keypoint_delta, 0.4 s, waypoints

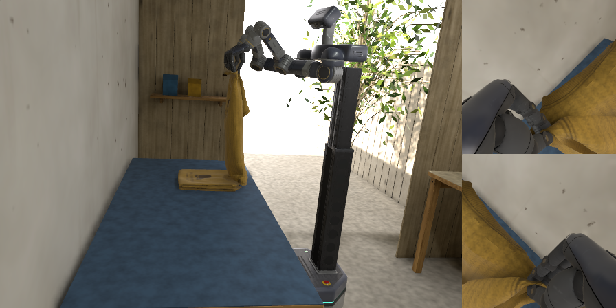R 3 58 2130, -3 100 0, -94 -3 -33, 0, tips 16 35 123, 22 47 125, 4 44 124, -13 47 122, -27 49 109. L 24 57 1916, -3 100 0, 100 3 -8, 0, tips 17 -33 124, 21 -47 125, 8 -47 126, -12 -47 121, -27 -49 110. Base. Camera 1494, 2 25 97, 100 -7 0

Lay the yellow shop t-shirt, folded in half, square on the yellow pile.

R394604486486501499487499499t503532484i497482490m501493496r500500500l500500500 L394604486486501498486498498t503466485i497519490m497510494r500500500l500499500 B500500500
